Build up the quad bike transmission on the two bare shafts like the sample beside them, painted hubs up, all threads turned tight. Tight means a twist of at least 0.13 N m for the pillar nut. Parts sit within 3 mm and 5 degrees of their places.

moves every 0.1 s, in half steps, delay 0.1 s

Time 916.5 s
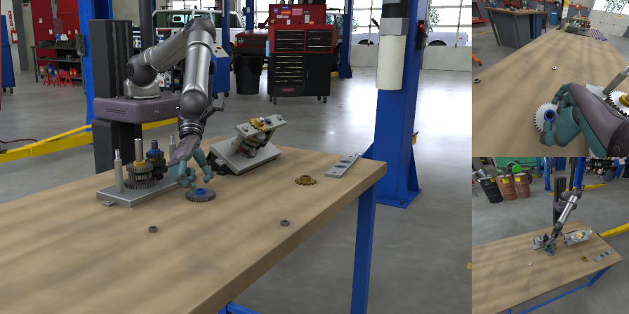C515 R478594515540588472443500418023t516521607i516573608m506544574r490540566l479539560e471503628

Ri501495500
Ri500495500
Rt500501500i500495500
Rt500502500i500495500
Rt500503499i500499499
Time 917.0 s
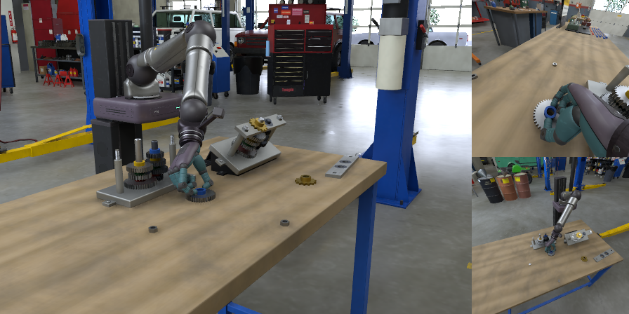C515 R478597515540588472443500418014t517526607i517565609m506544574r490540566l479539560e471504627

Rt500504499i500500499
Rt500505498i501493497m500500499r500500499l500500499
Rt501511495i503486493m500500497r500500497l500500497
Rt502516492i504481490l501500497
R500492502t502517492m500500497r500500497
R500480502t502518492i504481490m500500497r500500497l501501497
R494454503500496500500m500500497
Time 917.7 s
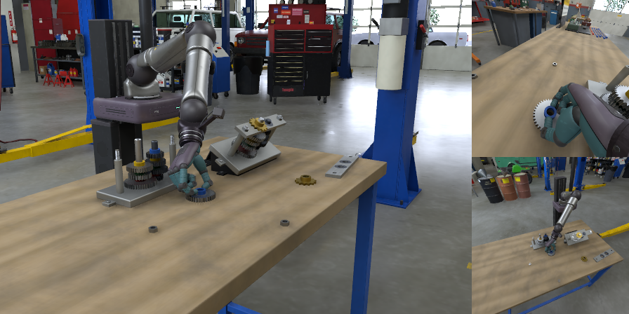C515 R478596515540588473443500418012t518528607i518564608m506544571r490540563l479539557e471504628

R484424505500488500500m500500497r500500497
R467398507500482500500t501519490m500500497r500500497l500500498
R449384510500474500500
R435380514500470500500m500500497r500501497l500500498
R422382517500466500500
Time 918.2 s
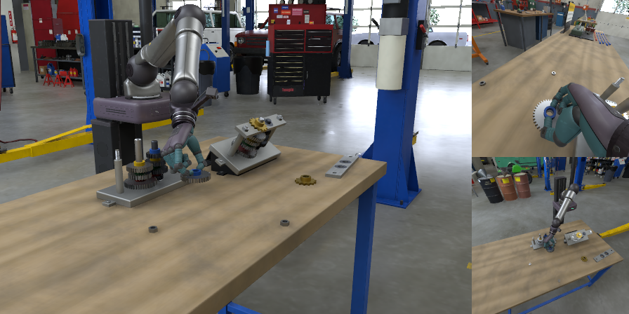C515 R473580516542588477453500412012t518528607i517564609m506544566r490540559l479540553e454483627

R412388521500464500500
R402396522500464500500m500501498r499501499l500501499
R394414523498466500500
R388438525498468500500
R398470523500474500500r500502499l500501499
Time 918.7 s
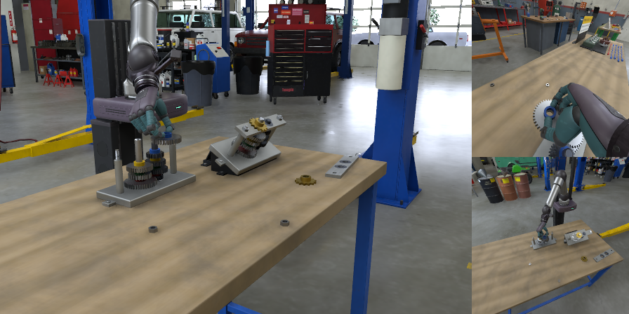C515 R453559520546588488476500403012t518528607i517564609m506545563r490542556l478541551e418467628

R418500519500480498500
R447514514500486498500
R471514510
hold
hold
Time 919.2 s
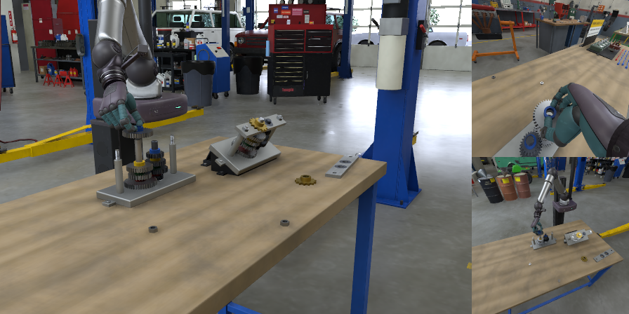C515 R440559523548588494488500401012t518528607i517564609m506545563r490543556l478542551e403468628

hold
hold
R498500502
R500502500
R500508500498500500500
R500510500
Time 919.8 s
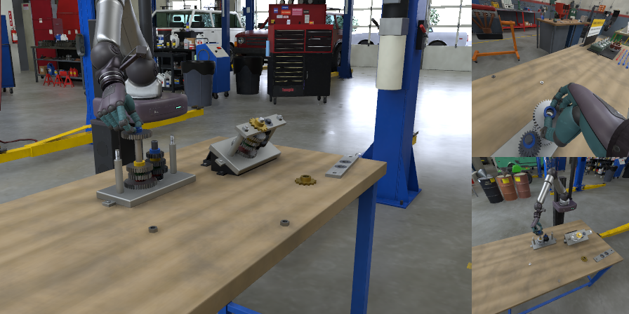C515 R440560523548587494487500401012t518528607i517564609m506545563r490543556l478542551e403468627

R498514502
R498514504
hold
hold
hold
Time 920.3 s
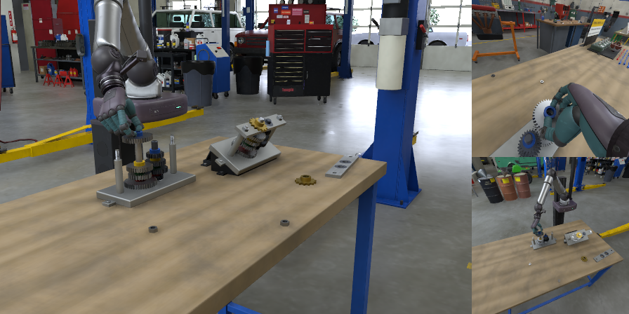C515 R440563523548587494488500401012t518528607i517564609m506545563r490543556l478542551e401470626

hold
hold
R498514502500498500500
R498532502500496500500
R496546500500494500500
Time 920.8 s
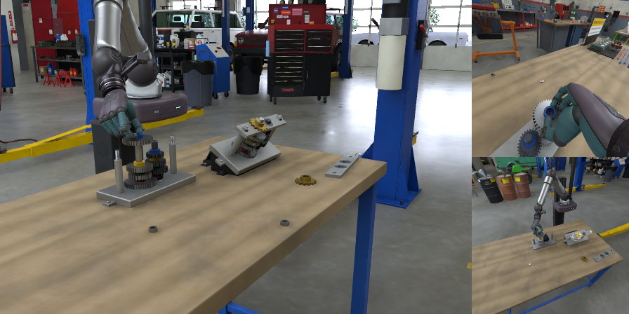C515 R440565523548587494488499401012t518528607i517564609m506545563r490543556l478542551e400471625

R498548500
R496540500
R496532502
R498522500
R498518502
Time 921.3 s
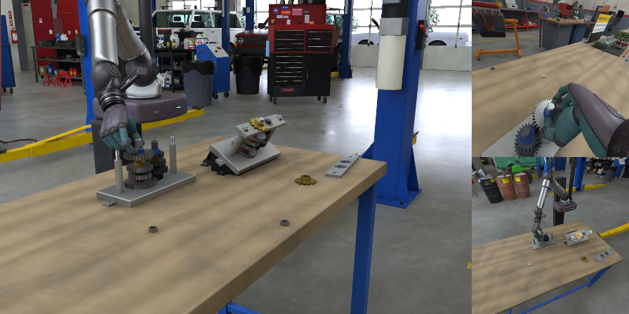C515 R440574523548587495491500400012t518528607i518564609m506545563r490543556l478542551e395476621

R498512500
hold
hold
hold
R498500500t500510496i502490495
Rt499500500i500499500
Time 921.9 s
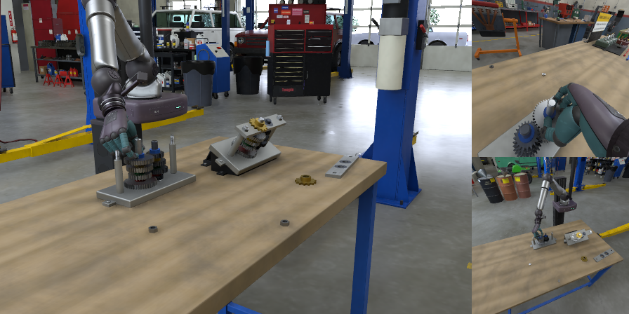C515 R440576523548587495491499400012t518527607i518564609m506545563r490543556l478542551e395477620

Rt500498500i500502500
Rt499495500i499505500
R498500502t499494499i499508499m500499503r500499502l500499501
Rt498495499i499505499m500499507r500496504l501497503
Rm500498507r500499505l500499504
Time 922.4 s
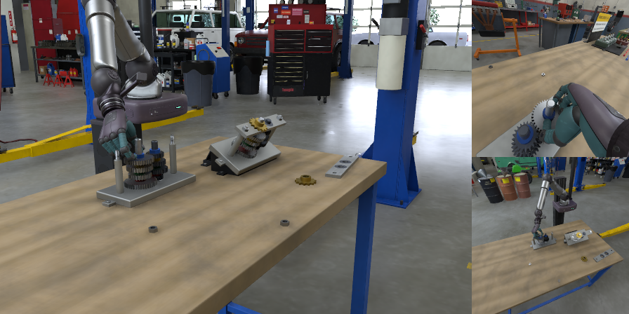C515 R439576523548587495490499400021t518521607i517571608m506544566r490542557l478541552e395477620

Rm500500506r500499503l500499503
R502488504t499500500m500500505r500501505l501500506
R502468504
R502442504t499503500i500499500
R502422504t500503500m500500501r500500502
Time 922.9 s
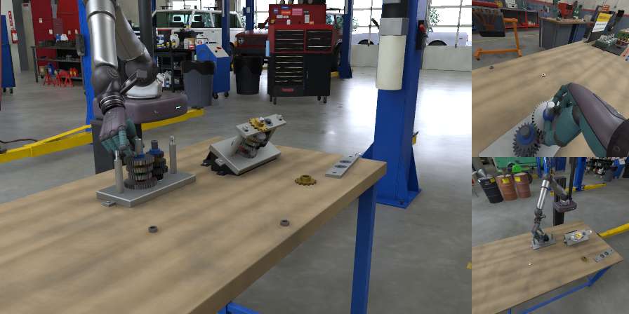C515 R440572523548587495490500400021t516521607i517571608m506543573r490542564l479539559e396475622

R517418510r500499501e545456538
R540430520500498500500r500499501e553458537
R558456525r500499501
R562486527
R548504522
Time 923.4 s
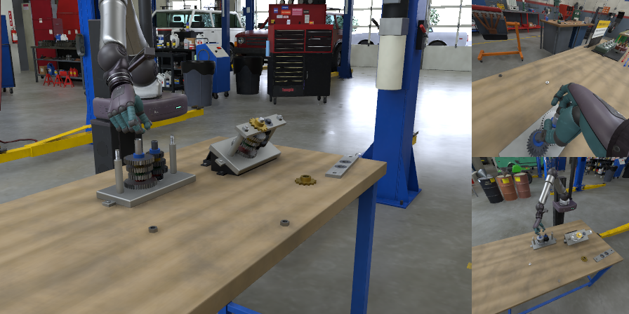C515 R448560526548587495491500400018t516524607i517570608m506543574r490540566l479540559e406467628

hold
R509502507
hold
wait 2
Rt501498504i500504506m500500505
Rt501489513i501515515m499502521
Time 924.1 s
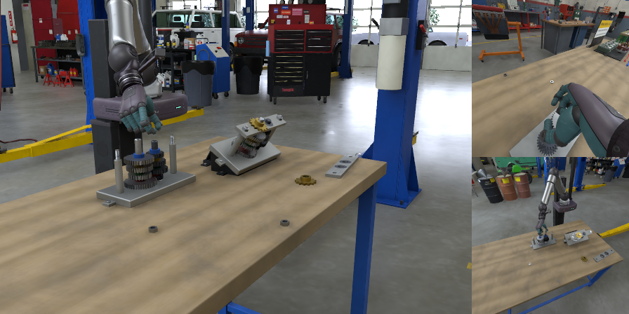C515 R451561528548587495491500400018t516524607i517570608m506543574r490540566l479540559e408467628

Rt502477517i504527516m499522542
Rt498470512i506529509m500555544
Rt499476504i505517502m501554529
Rt498487500i504506500m501541509
Rt499494499i502503500m501518500
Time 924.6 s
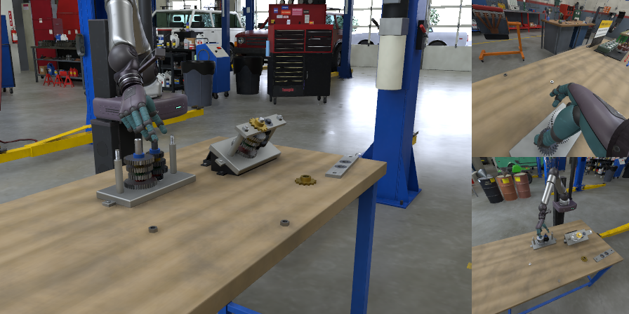C515 R451561528548587495491500400092t516492624i522603625m506594626r490540566l479540559e408467628

hold
hold
R518492498t500506501i500495501m500494500
R541484495t500511501i500488500m500488500
R575474494500498500500t500514501i500490500m500488500
